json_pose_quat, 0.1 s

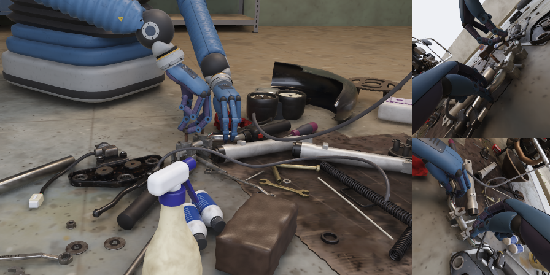R 745 -356 98, -13 -3 -99, 93 33 -13, 7, tips 15 29 144, 22 49 140, 6 53 143, -9 34 59. L 778 -218 34, 33 -30 -90, -66 60 -44, 19, tips 14 -24 145, 23 -58 142, 6 -58 143, -9 -35 58. Camera 1291 -1135 442, -50 79 -37, 84 54 3
{"right": {"position": [0.745, -0.356, 0.098], "rotation": [0.045, -0.576, -0.814, 0.048], "gripper": 0.007, "thumb": [0.015, 0.029, 0.144], "index": [0.022, 0.049, 0.140], "middle": [0.006, 0.053, 0.143], "ring": [-0.009, 0.034, 0.059]}, "left": {"position": [0.778, -0.218, 0.034], "rotation": [0.092, -0.394, 0.891, -0.208], "gripper": 0.019, "thumb": [0.014, -0.024, 0.145], "index": [0.023, -0.058, 0.142], "middle": [0.006, -0.058, 0.143], "ring": [-0.009, -0.035, 0.058]}}

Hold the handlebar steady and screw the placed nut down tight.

{"right": {"position": [0.744, -0.356, 0.097], "rotation": [0.050, -0.721, -0.689, 0.048], "gripper": 0.000, "thumb": [0.015, 0.042, 0.144], "index": [0.022, 0.046, 0.139], "middle": [0.006, 0.042, 0.138], "ring": [-0.009, 0.035, 0.058]}, "left": {"position": [0.778, -0.217, 0.034], "rotation": [0.091, -0.394, 0.891, -0.206], "gripper": 0.004, "thumb": [0.016, -0.051, 0.143], "index": [0.021, -0.045, 0.137], "middle": [0.006, -0.046, 0.137], "ring": [-0.009, -0.036, 0.058]}}
